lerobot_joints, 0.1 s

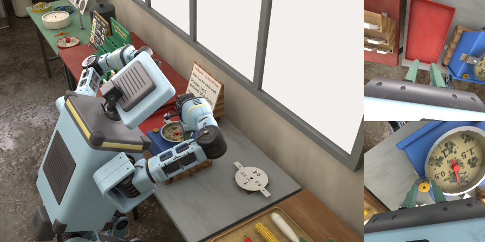R joints 143 20 -100 105 -70 82 96, 444 -39 206, -1 1 -100, 25 97 1, 36. L joints 129 64 -72 117 -75 110 -125, 426 321 264, 1 0 -100, -1 -100 0, 30. Torso joints 354. Base. Camera -245 -1228 1397, 38 68 -62, 86 -50 -2
{"right_j1.pos": 143.2, "right_j2.pos": 20.4, "right_j3.pos": -100.2, "right_j4.pos": 105.2, "right_j5.pos": -69.6, "right_j6.pos": 82.1, "right_j7.pos": 96.1, "right_grip.pos": 32, "left_j1.pos": 128.8, "left_j2.pos": 64.4, "left_j3.pos": -72.3, "left_j4.pos": 116.7, "left_j5.pos": -75.3, "left_j6.pos": 110.3, "left_j7.pos": -125.2, "left_grip.pos": 27, "t1.pos": 354.0, "forward.pos": 0.0, "left.pos": 0.0, "turn_left.pos": 0.0}

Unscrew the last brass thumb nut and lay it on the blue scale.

{"right_j1.pos": 146.5, "right_j2.pos": 19.5, "right_j3.pos": -104.0, "right_j4.pos": 105.1, "right_j5.pos": -66.9, "right_j6.pos": 79.0, "right_j7.pos": 125.3, "right_grip.pos": 32, "left_j1.pos": 128.8, "left_j2.pos": 64.5, "left_j3.pos": -72.3, "left_j4.pos": 116.8, "left_j5.pos": -75.4, "left_j6.pos": 110.2, "left_j7.pos": -125.2, "left_grip.pos": 27, "t1.pos": 354.4, "forward.pos": 0.0, "left.pos": 0.0, "turn_left.pos": 0.0}
